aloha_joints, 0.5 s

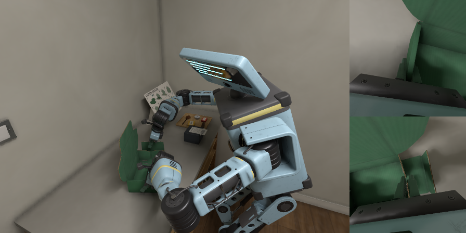R joints 105 31 -88 106 58 -87 73, 545 -120 107, 39 -6 -92, 4 -100 8, 10. L joints 95 35 -94 111 37 -78 86, 534 136 27, 54 3 -84, 5 -100 -1, 9. Torso joints 422. Base. Camera 304 798 754, 9 -89 -44, -100 -9 -2
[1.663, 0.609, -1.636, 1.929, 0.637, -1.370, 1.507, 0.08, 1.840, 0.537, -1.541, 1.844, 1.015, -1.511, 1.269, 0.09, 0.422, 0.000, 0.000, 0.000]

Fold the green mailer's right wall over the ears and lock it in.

[1.643, 0.602, -1.655, 1.918, 0.579, -1.362, 1.536, 0.00, 1.806, 0.748, -1.395, 1.621, 1.465, -1.532, 0.825, 0.00, 0.422, 0.000, 0.000, 0.000]
